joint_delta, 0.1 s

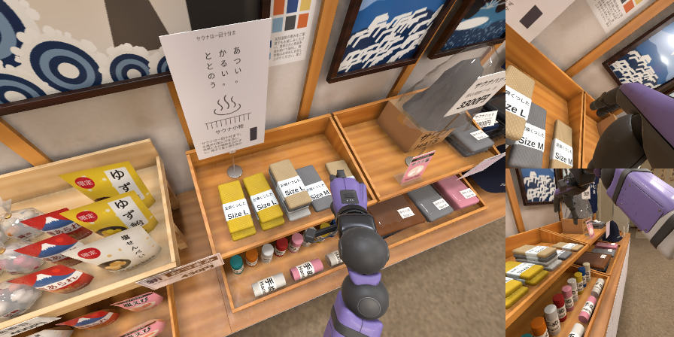R joints 42 12 119 -21 -71 1, 457 -333 1257, 23 -34 -91, 87 -35 35, 93, tips 15 -10 122, 23 103 119, 6 105 123, -9 31 79, -19 32 71. Torso joints 535. Base. Camera 267 -25 1807, 53 -20 -82, -35 -94 0

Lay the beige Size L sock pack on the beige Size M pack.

R500501499499500501500t500500500i500500500m500500500r500500499l501500500 B500485519
